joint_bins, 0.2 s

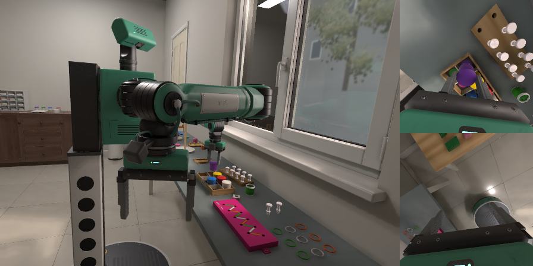R joints 93 34 87 118 88 90 137, 79 -683 263, 1 -1 -100, -95 32 -1, 110. L joints 75 24 -94 103 74 -83 124, 518 36 100, 0 -1 -100, 70 -72 1, 46. Torso joints 654. Base. Camera 13 -1070 494, 34 92 -19, 94 -34 6

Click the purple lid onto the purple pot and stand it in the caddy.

128 128 128 128 128 128 128 255 120 126 124 122 120 134 126 78 128 128 128 128
